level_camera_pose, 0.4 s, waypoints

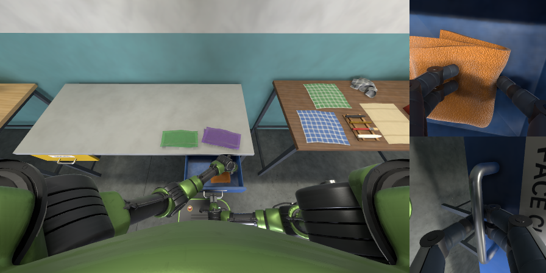R 53 978 107, 0 64 77, 0 -77 64, 0, tips 0 -1 143, 12 0 144, -12 0 144. L 154 974 272, -12 99 7, 99 12 0, 49, tips 0 34 145, 12 -32 146, -12 -33 146. Base. Head 0 60. Camera 1657, 0 87 50, 100 0 0
R513744277500564577500423564000t500500500i500500500m500500500 L538744318488599507599512500049t500500500i500500500m500500500 B500500500 E500500

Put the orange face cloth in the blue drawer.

R513744276500564577500423564000t500525482i500481488m500481488 L539743318488599507599512496014t500481500i500518500m500519500
